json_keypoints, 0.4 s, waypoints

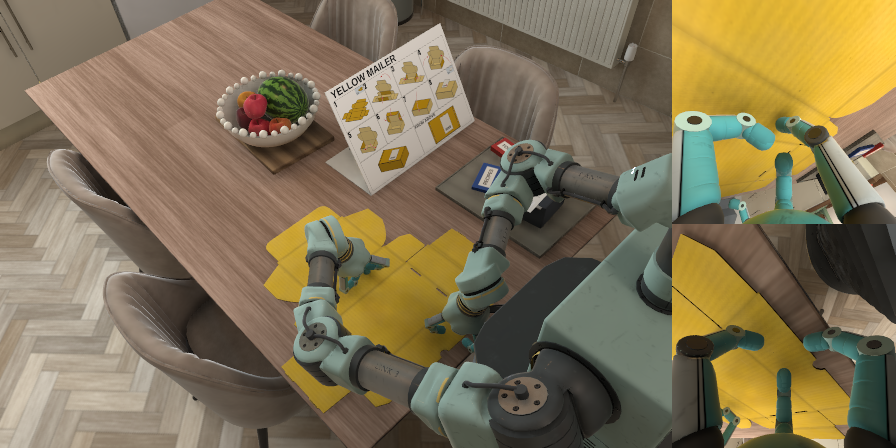R 331 -16 15, 20 -4 -98, -34 94 -11, 48, tips 0 -32 133, 27 16 132, -28 16 132. L 586 10 17, 2 -43 -90, 94 -30 16, 11, tips 0 -3 145, 17 -10 109, -16 -10 108. Base. Camera -47 526 1127, 54 -38 -75, -66 -75 -9
{"right": {"points": [306.5, -12.0, 132.8, 342.4, -48.1, 19.0, 319.7, 15.2, 11.9], "thumb": [0.0, -32.1, 132.9], "index": [27.1, 16.2, 132.5], "middle": [-27.6, 16.0, 132.4]}, "left": {"points": [584.4, 62.4, 125.0, 601.0, 5.7, 19.4, 571.7, 15.2, 14.3], "thumb": [0.0, -2.7, 144.7], "index": [16.7, -9.6, 108.5], "middle": [-16.3, -9.6, 107.9]}, "base": [0.0, 0.0, 0.000]}

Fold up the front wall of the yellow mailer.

{"right": {"points": [309.6, -11.6, 127.4, 345.1, -48.0, 13.5, 323.0, 15.5, 6.4], "thumb": [0.0, -31.9, 133.0], "index": [26.8, 15.6, 132.0], "middle": [-26.8, 15.7, 132.0]}, "left": {"points": [582.5, 62.0, 110.0, 597.4, 6.8, 3.4, 567.9, 16.6, -1.2], "thumb": [0.0, 4.2, 149.4], "index": [16.2, -10.0, 107.9], "middle": [-15.8, -9.5, 108.2]}, "base": [-0.2, -0.2, 0.000]}
